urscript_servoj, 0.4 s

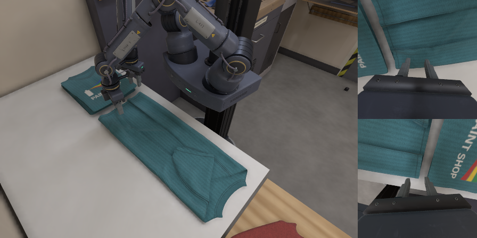R joints -12 34 -5 129 -41 27 20, 342 -161 99, 0 0 -100, 45 -89 0, 38. L joints -48 66 -34 82 17 49 14, 490 -38 104, -1 0 -100, 6 100 0, 38. Torso joints 572. Base. Camera 659 627 756, -40 -53 -75, -80 60 0
servoj([-0.2141, 0.5853, -0.0874, 2.2446, -0.7227, 0.4645, 0.3439]) # right
rq_move(167) # right
servoj([-0.8460, 1.1470, -0.5858, 1.4276, 0.3002, 0.8616, 0.2427]) # left
rq_move(168) # left
set_torso([0.572])
set_base([0.000, 0.000, 0.0000])

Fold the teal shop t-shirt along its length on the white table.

servoj([-0.2908, 0.6592, -0.1645, 2.2349, -0.6924, 0.3922, 0.5486]) # right
servoj([-0.8335, 1.3278, -0.6182, 1.1410, 0.3744, 0.9850, 0.4468]) # left
set_base([0.000, 0.000, -0.0001])
